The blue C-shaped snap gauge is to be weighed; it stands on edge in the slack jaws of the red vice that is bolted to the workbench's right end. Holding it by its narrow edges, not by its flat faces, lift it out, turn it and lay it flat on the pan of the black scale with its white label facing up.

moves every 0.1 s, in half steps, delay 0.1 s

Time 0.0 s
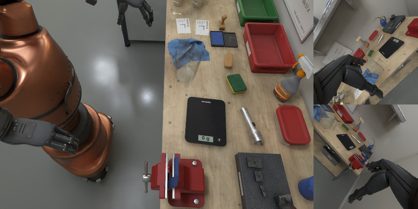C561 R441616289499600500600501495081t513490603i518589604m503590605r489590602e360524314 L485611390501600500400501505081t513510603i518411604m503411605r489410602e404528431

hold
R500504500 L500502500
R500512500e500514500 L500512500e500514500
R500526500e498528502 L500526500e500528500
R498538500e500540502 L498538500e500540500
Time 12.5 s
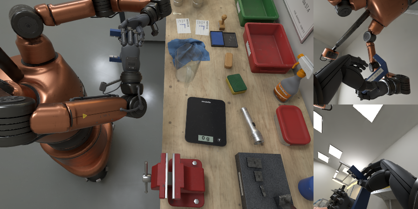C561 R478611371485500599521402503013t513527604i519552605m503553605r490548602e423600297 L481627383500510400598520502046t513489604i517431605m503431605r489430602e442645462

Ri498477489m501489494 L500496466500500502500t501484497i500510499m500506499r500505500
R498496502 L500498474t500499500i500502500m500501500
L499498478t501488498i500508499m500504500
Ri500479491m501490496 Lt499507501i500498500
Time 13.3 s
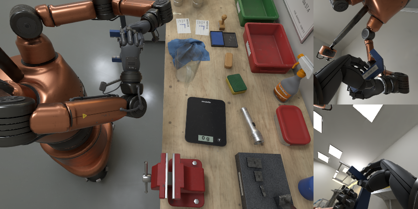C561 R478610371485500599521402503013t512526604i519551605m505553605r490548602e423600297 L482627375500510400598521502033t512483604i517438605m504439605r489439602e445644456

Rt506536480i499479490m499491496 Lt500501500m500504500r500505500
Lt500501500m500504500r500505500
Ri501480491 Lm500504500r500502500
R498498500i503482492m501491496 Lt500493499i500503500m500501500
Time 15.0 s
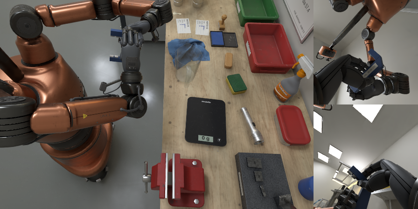C561 R478611371485500599521402503016t512525605i516553605m505553605r490548602e423600297 L482627375500510401598521502022t513478604i517443604m503443605r490443602e445644456

R501500478t501486499i500515500m500514500r500514500
R503500458t501493500i501508500m499506500r500510500 L500498500t501466484
R498500442t500492500i501507500m499507500r500513500 L508500499502496506500
R488500431i501503500m499503500 L518504497503490514500
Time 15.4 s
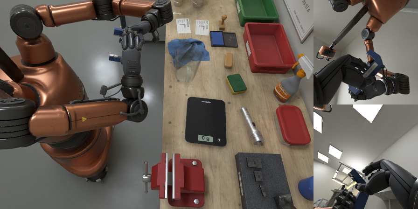C561 R479611366485500599521402503036t513515604i517564605m505563605r490560602e422601295 L482628375500510401598521503022t516478604i517443604m503445605r490446601e445645456

R474500430 L530510496507486522500
R462498433t500498500i500502500m499503500 L538512496510482527500
R458498433r500501500 L540512495510480527500t499466484r500504499
R460498437i500501500r500501500 L540514495510478527500
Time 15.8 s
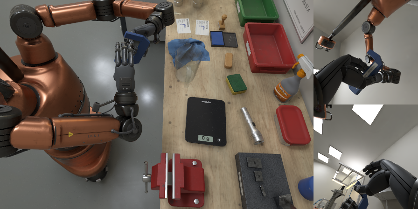C561 R474611351486500599521402503043t513512604i518567605m504567605r490567602e416598290 L489630374508516402593535513022t516478604i517443604m503445605r490446601e445645456

R467500448t500499500 L538516494510478529500
R474500462 L538514494510478529500
R487500481 L538516494510478527500t498466484
L539516492512478527500e498504500
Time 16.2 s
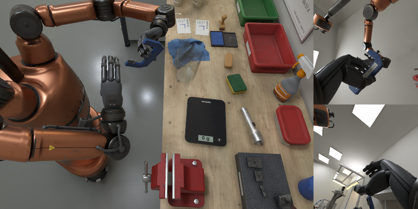C561 R467611340486500599521402503045t513511604i518568605m503568605r490568602e409596286 L498634373520526406580552531022t515478604i517444604m503445605r489445602e445645456

L537516492512478527500
R498498502 L535516492510478527500
L535518492510476527500
L533518492512476527500
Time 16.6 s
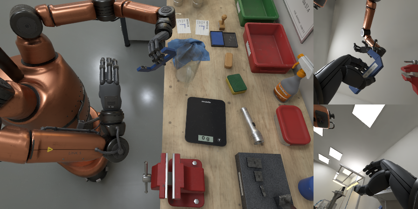C561 R466611339485500599521402503045t513511604i518568605m503568605r490568602e409595286 L507639371528539412561563548022t514478604i517444604m503445605r489445602e445645456

L533518492512478525500
L531518490512478525500
L531520490510476525500
L529520492510474525500
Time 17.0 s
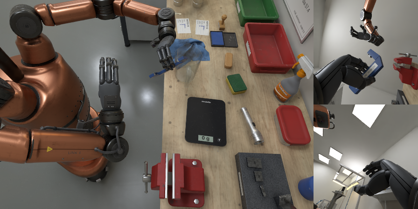C561 R466611339485500599521402503045t513511604i518568605m503568605r490568602e409595286 L515644369533553422538568563022t514478604i517444604m502445605r489445602e445642456

L529522492512476525500
L527522490513476523500t498466484
L527522488513474523500
L525522488511474523500
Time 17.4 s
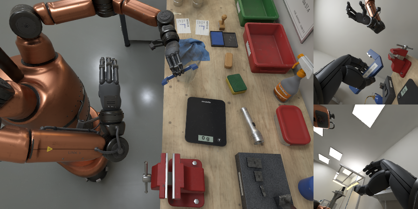C561 R466611339485500599521402503045t513511604i518568605m503568605r490568602e409595286 L521650368536566434513567574022t513478604i517444604m502445605r489445602e445638455

L523524489511474523500
L523524489513474523500
L523526487512474525500
L521528485511474523500
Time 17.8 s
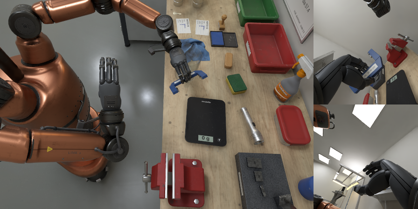C561 R466611339485500599521402503045t513511604i518568605m503568605r490568602e409595286 L527657366535578447486560579022t511479604i517444604m502444605r489444602e446631451

L519528485511474523500
L517528487511474523500
L517528487511472521500
L515532487511472521500
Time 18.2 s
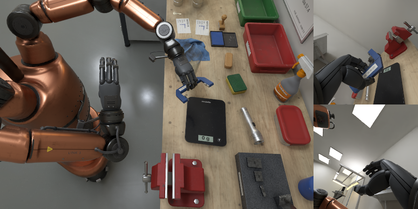C561 R466611339485500599521402503045t513511604i518568605m503568605r490568602e409595286 L531664363529587460461549578022t511479604i517444604m502444605r489444602e447624443

L513532487509472523500
L513532487509472523500
L511532487511472521500
L509534485509470521500
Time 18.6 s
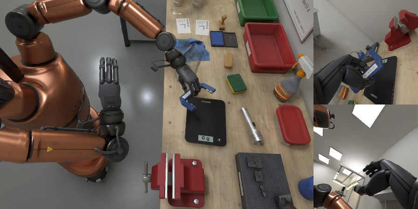C561 R466611339485500599521402503045t513511604i518568605m503568605r490568602e409595286 L535672360520594472438535570022t511478604i517444604m502444605r489444602e448618430

L509536485509470521500t501466484i501516495m502514494
L507538486507470520500
L505538486507470520500
L503538486507470520500
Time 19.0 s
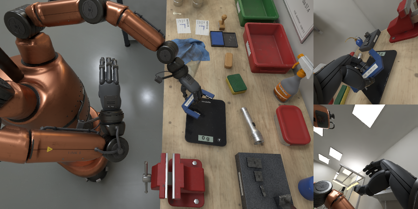C561 R466611339485500599521402503045t513511604i518568605m503568605r490568602e409595286 L536679357511597480421521558022t511478604i518444604m504444605r489443602e447618414

L501542486505474516500
L501548488503480512500t503465484i498514495m500514494r500507498
L500548496
L500538500
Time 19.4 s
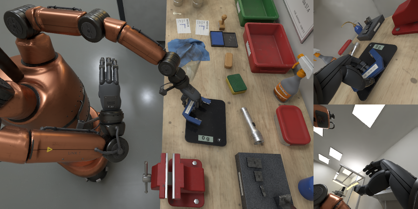C561 R466611339485500599521402503045t513511604i518568605m503568605r490568602e409595286 L537691354500599485409506540022t510479604i518445604m504444606r489443602e447628402

L500520502
hold
hold
hold
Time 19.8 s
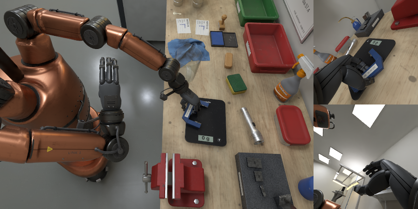C561 R466611339485500599521402503045t513511604i518568605m503568605r490568602e409595286 L537697354499599485408505539022t511478604i517444604m504444606r489443602e447632402

hold
Lt504466484i500515494
L500494500
hold
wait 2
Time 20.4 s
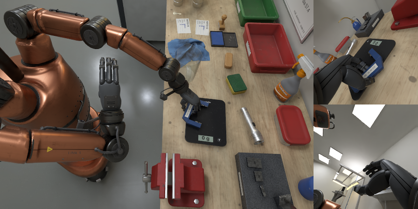C561 R466611339485500599521402503045t513511604i518568605m503568605r490568602e409595286 L537696354500599485408505539022t512479604i518444604m504444605r489443602e447632402

L500498500
L500502500
L500506502
L498508502
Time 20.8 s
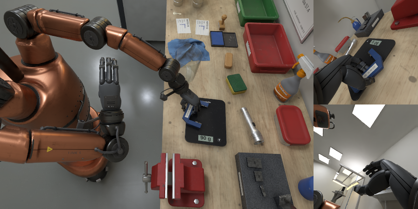C561 R466611339485500599521402503045t513511604i518568605m503568605r490568602e409595286 L537697354500599485408506539022t512479604i518444604m504444605r489443602e447633401

L498512502
L500500500
hold
Lt504465484
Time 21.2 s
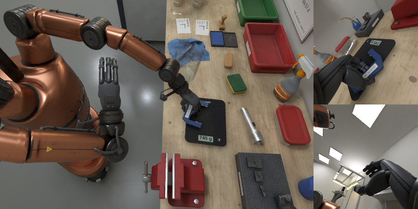C561 R466611339485500599521402503045t513511604i518568605m503568605r490568602e409595286 L537697354500599485408506539022t512479604i518444604m505444605r489444602e447633401

hold
hold
hold
L498498502t501473489i500512496m499510496r500504499
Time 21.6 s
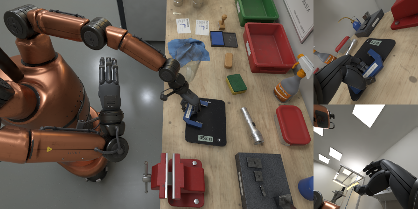C561 R466611339485500599521402503045t513511604i518568605m503568605r490568602e409595286 L537697354500599485408506539022t514478604i518444604m505444605r489445602e447633401

Lt500490498i500504499m500504499r500501500
Lt500501500i500499500m500499500r500499500
L502498500t500503500i500497500m501497500r500497500
Lt500504499i500495500m501495500r500494500
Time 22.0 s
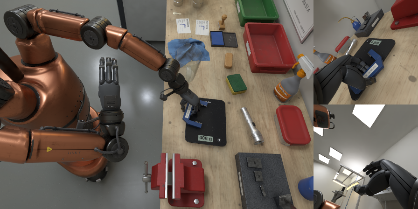C561 R466611339485500599521402503045t513511604i518568605m503568605r490568602e409595286 L537697354500599485408506539025t514481604i518443604m504444605r489444602e447633401

L504498500t499511500i500488501m500488500r500488500
L504496502498498494500t499509500i500492501m499490500
L506494504495498486500t499505500m499494500
L510492503493500482500
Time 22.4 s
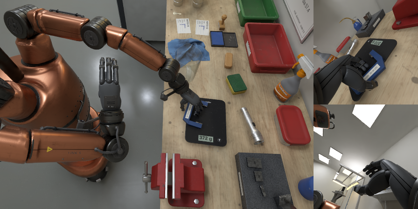C561 R466611339485500599521402503045t513511604i518568605m503568605r490568602e409595286 L538696354503599484408509538045t513490604i518433605m504433605r489433602e447633402

L518494499491500481500
L522496495491500481500r501500500
L526496494491500481500
L526496494493500484500t499497501i500499500
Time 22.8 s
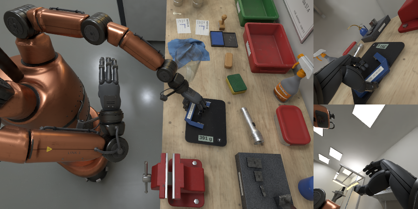C561 R466611339485500599521402503045t513511604i518568605m503568605r490568602e409595286 L542695353517596478411524538047t513492604i518433605m504432605r489432602e447630404

L524496494493500484500
L522496493493502484500t499496501
L518496495493500486500t499496500
L508494499
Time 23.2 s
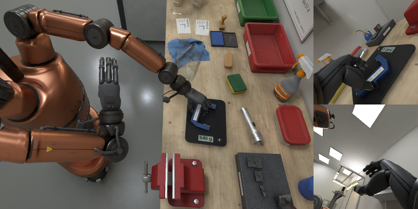C561 R466611339485500599521402503045t513511604i518568605m503568605r490568602e409595286 L548694352528592473414537537046t513491605i518432605m504432605r490432602e448637405

L496488500
L492474501
L490460503t501499500
L482444507t501501500
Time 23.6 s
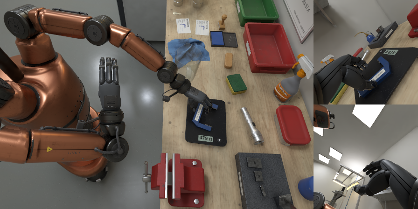C561 R466611339485500599521402503045t513511604i518568605m503568605r490568602e409595286 L548691352530591472415539536044t512488605i518432605m504432605r490432602e448634406

L471432512
L459426517
L449426521t500501500
L447440521
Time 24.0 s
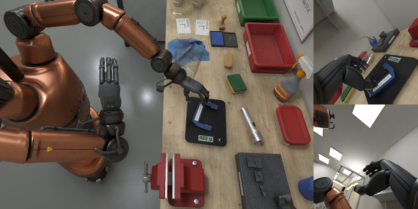C561 R466611339485500599521402503045t513511604i518568605m503568605r490568602e409595286 L541676355530591472415539535044t513489605i518432605m504432605r490432602e446615411

L453456517
L473476512
L490492503
hold
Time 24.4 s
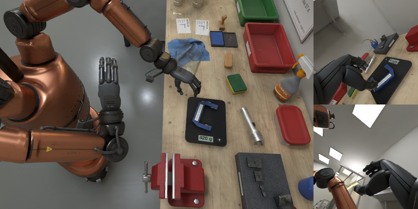C561 R466611339485500599521402503045t513511604i518568605m503568605r490568602e409595286 L533667358531591472415539535045t513489605i518432605m504432605r490432602e440600415

hold
hold
hold
L500502500
hold
